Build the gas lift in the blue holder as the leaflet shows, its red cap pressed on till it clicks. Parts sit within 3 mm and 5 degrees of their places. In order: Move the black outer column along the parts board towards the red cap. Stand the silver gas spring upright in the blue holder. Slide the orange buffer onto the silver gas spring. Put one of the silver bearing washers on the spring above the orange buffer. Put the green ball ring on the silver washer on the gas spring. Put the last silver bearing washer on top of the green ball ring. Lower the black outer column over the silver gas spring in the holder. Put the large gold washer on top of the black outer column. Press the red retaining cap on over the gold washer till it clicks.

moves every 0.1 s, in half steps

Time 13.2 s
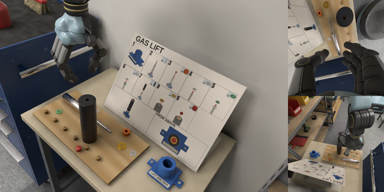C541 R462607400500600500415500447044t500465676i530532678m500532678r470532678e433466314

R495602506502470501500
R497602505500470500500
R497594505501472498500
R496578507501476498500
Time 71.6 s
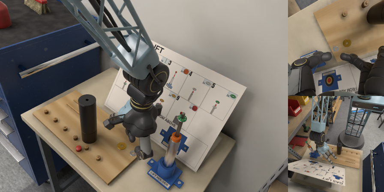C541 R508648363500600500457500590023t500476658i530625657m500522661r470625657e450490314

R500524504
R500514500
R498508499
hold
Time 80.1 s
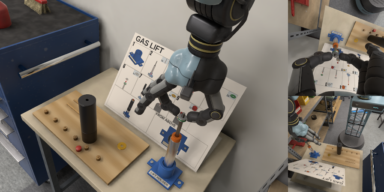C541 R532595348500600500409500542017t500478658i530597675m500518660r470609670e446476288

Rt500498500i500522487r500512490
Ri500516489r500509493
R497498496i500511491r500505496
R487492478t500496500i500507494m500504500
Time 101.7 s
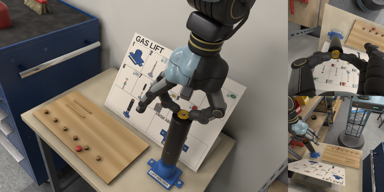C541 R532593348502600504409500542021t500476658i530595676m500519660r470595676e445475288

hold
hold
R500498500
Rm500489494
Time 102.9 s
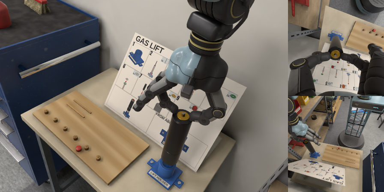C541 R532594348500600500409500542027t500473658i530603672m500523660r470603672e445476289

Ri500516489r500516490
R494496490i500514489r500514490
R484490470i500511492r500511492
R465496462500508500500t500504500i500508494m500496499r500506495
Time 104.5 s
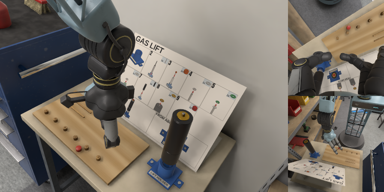C541 R485625356500600500472500596022t500476658i530625656m500521660r470625656e433464307

R432554524500536500500
R431554526499536502500
R432552524499538502500
R438552520500534500500
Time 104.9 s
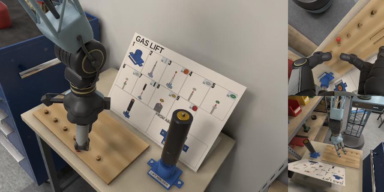C541 R470637361500600500500500600022t500476658i530625656m500521660r470625656e431466321

R452548516500526500500
R468542511500516500500
R487532504500508500500
R496524500
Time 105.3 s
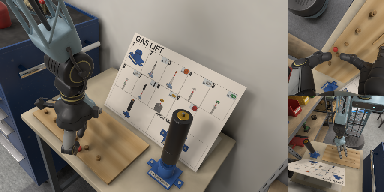C541 R464646363500600500511500599022t500476658i530625656m500521660r470625656e430471330

R500514500
hold
R500500500
R500500500
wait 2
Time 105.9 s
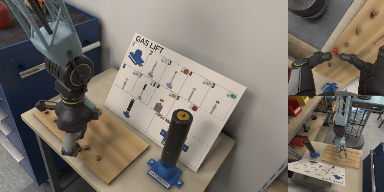C541 R464647363500600500511500599022t500476658i530625656m500521660r470625656e431472331

R500518500
R500534500
R500530500
R501514498
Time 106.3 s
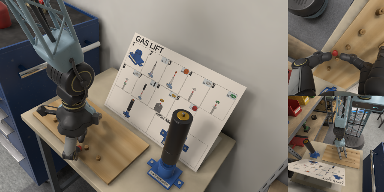C541 R465652363500600500511500599022t500476658i530625656m500521660r470625656e433476333

R499506497
hold
hold
Rt500502500m500498500
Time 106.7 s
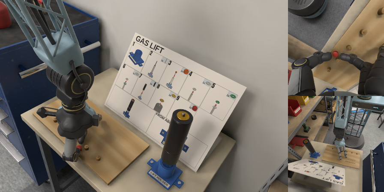C541 R464653363500600500511500599022t500476658i530625656m500521660r470625656e434477333

Rt500505500m500495500
Rt500505500
Rt500504500m500495500
Rt500504500m500495500
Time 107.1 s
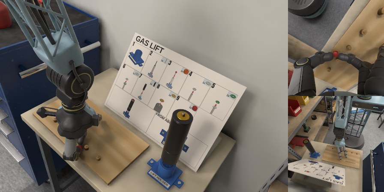C541 R464653363500600500511500599012t500481658i530625656m500516660r470625656e434476333

Rm500495500
Rt500504500m500495500
Rt500500498i500499501m500497498r500499501
Rt500503497i500494505m500493496r500494505
Rt500506496i500493506m500489493r500493506
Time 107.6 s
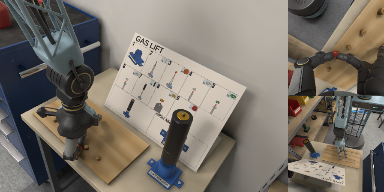C541 R464653363500600500511500599009t500481658i530625657m500514661r470625657e434476333

Rt500507496i500493506r500493506
Rt500508496i500492506m500488494r500492506
Ri500492506r500492506
Ri500492506r500492506
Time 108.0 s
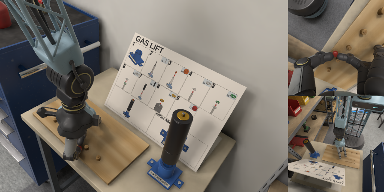C541 R464653363500600500511500599009t500481658i530614665m500513660r470614665e434476333

Ri500492505m500488493r500492505
R502496501i500492505r500492505
R504474500500498500500i500492505r500492505
R510452498500494500500i500492505r500492505
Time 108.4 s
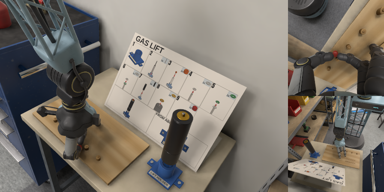C541 R465651363500600500510500599009t500481658i530605671m500513660r470605671e433475332

R530434493501482498500
R552426490502470496500
R563426487502464496500
R564428488503464499500
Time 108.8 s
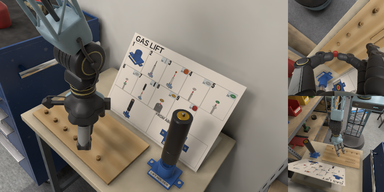C541 R474635361502600501491499600009t500481658i530599675m500513660r470600675e431466320

R564430488504464497500
R565430486502462496500
R565428486502462496500
R566428489502464496500
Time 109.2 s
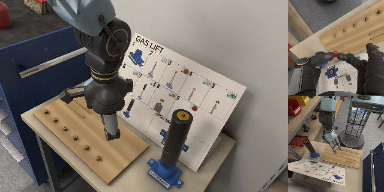C541 R488620358504600503463498593009t500481658i530599675m500513660r470599675e432462305

R566430489502464496500
R564430488502464496500
R564430488502464496500
R565430486504464497500
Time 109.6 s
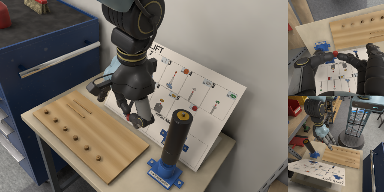C541 R503604356505600506439499579009t500481658i530599675m500513660r470599675e433461293

R567430487504464497500
R567432487503464495500
R566434489503462495500
R567440487502464496500
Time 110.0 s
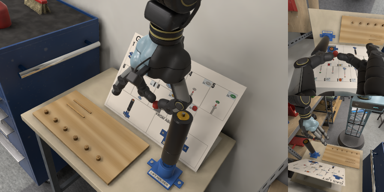C541 R517589353505599509419499558009t500481658i530599675m500513660r470599675e435463284

R563456487502470496500
R555474490502476496500
R540490491501486498500
R528502494500494500500
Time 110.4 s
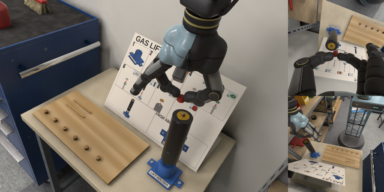C541 R529582350505599511410500543009t500481658i530599675m500513660r470599675e439468280

R513506496
R505504498
hold
R500500500501500498500
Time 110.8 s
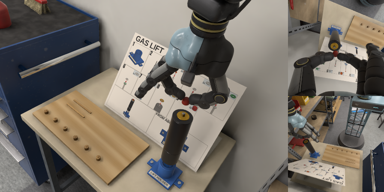C541 R531583349504599511409499542009t500481658i530599675m500513660r470599675e441470280

hold
hold
hold
hold
R500502500
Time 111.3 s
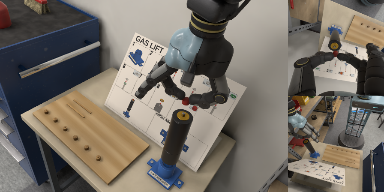C541 R531583350505599511409500542009t500481658i530599675m500513660r470599675e441469280

R499506497
R500510496
R500510496
R500510496
